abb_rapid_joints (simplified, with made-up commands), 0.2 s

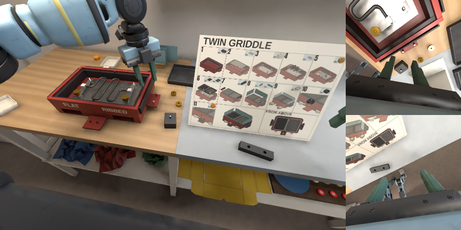R joints 140 68 -91 115 106 -104 -117, 426 -345 195, 0 0 -100, -25 -97 0, 80. L joints 129 31 -93 79 104 -91 -87, 581 170 140, -4 -10 -99, 70 -71 4, 40. Torso joints 385. Base. Head 10 50. Camera 198 13 433, 63 11 -77, 17 -98 0
T_ROB_R: MoveAbsJ [140.4,68.2,-91.0,115.3,105.7,-103.6,-116.7], v10, fine, tool0;
T_ROB_R: g_MoveTo 80.2;
T_ROB_L: MoveAbsJ [129.5,31.2,-93.2,79.4,104.3,-91.4,-87.0], v10, fine, tool0;
T_ROB_L: g_MoveTo 40.0;
Set_torso [384.9];
Set_base [0.0,0.0,0.0];
Set_head [10.0,50.2];

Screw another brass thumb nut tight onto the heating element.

T_ROB_L: MoveAbsJ [128.4,28.5,-93.1,76.8,104.3,-90.0,-78.0], v150, fine, tool0;
Set_base [0.1,0.2,0.0];
